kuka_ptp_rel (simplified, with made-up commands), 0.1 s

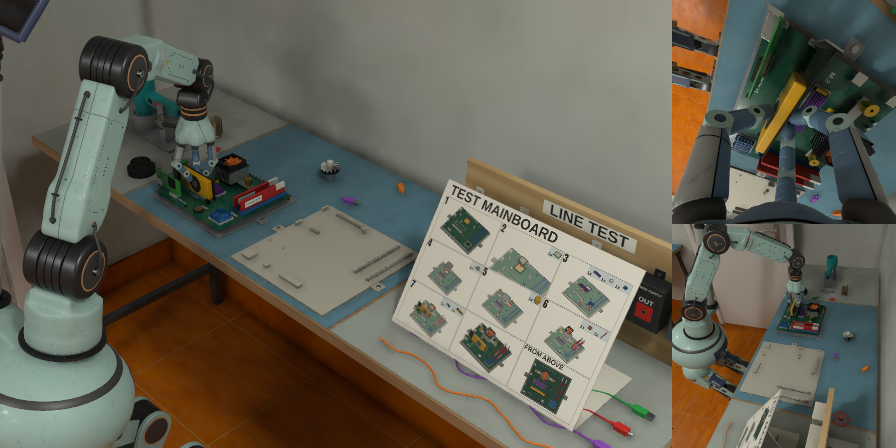R joints -27 16 94 -5 62 30, 426 216 66, -5 0 -100, 100 -3 -5, 14, tips 0 -22 145, 10 9 143, -5 9 145. Torso joints 109. Base. Camera -658 -1385 1148, 58 61 -54, 72 -69 0

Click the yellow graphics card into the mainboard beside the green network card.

GRIP(15.2)
